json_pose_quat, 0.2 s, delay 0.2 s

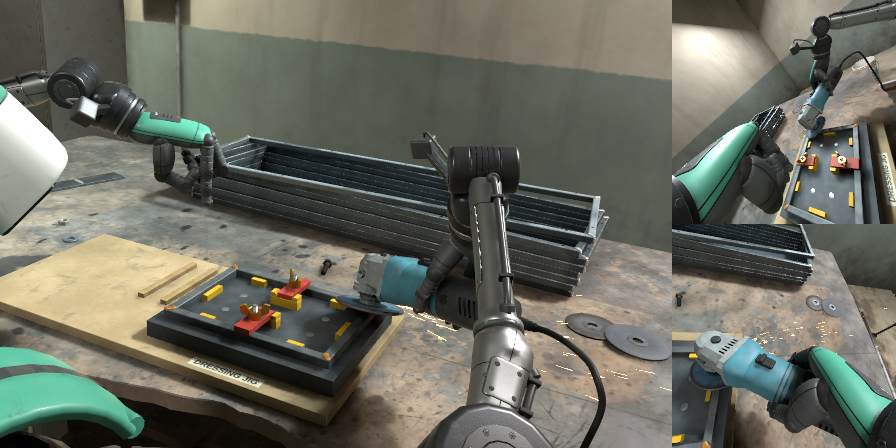R 672 -210 129, -20 36 -91, 92 -26 -31, 35, tips 20 23 123, 21 78 125, 4 69 125, -12 65 120, -27 76 109. L 583 111 215, 24 -24 -94, -69 64 -34, 0, tips 21 -44 80, 18 -45 124, 6 -44 74, -10 -40 66, -23 -38 60. Base. Camera 6 -509 500, 77 53 -35, 59 -80 7
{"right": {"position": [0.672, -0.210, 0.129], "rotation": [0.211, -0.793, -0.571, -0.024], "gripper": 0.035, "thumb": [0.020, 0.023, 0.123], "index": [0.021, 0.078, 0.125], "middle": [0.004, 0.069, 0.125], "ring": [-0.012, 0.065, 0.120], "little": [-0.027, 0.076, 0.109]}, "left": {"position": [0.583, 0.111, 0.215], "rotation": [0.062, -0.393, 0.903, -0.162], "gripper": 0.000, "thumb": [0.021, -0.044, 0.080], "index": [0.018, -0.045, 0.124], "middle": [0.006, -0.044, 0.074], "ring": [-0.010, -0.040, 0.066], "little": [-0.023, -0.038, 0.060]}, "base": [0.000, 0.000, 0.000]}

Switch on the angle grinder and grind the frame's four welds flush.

{"right": {"position": [0.667, -0.212, 0.134], "rotation": [0.211, -0.793, -0.571, -0.025], "gripper": 0.021, "thumb": [0.021, 0.064, 0.106], "index": [0.021, 0.048, 0.117], "middle": [0.005, 0.056, 0.120], "ring": [-0.012, 0.060, 0.119], "little": [-0.028, 0.076, 0.109]}, "left": {"position": [0.581, 0.112, 0.216], "rotation": [0.063, -0.393, 0.903, -0.163], "index": [0.017, -0.047, 0.124], "ring": [-0.010, -0.040, 0.067]}}
